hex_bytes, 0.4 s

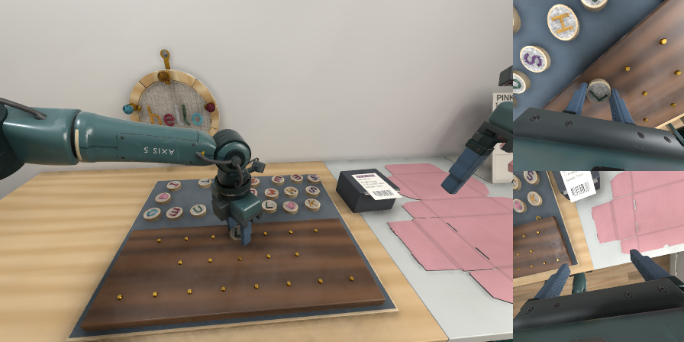R 358 184 260, 0 99 13, 100 -1 7, 110. L -40 368 325, 3 100 2, 66 0 -75, 40. Base. Camera 412, 0 53 85, 100 0 0

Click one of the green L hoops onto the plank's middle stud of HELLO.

8008008008008008000008008007F98067FC7FF7EE800800800
